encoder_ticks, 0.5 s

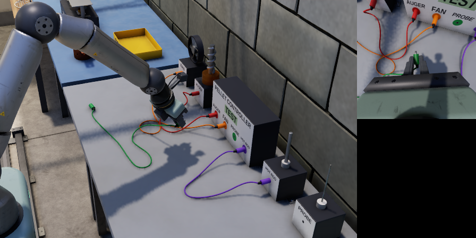R joints -33 33 -21 104 47 20 -46, 633 187 87, 46 20 -86, 38 -92 -1, 14. Torso joints 472. Base. Camera 184 -965 925, 30 77 -56, 93 -36 1
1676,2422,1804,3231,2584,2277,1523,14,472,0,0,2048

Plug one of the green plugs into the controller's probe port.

1651,2557,1646,3106,2600,2319,1735,0,472,0,0,2048
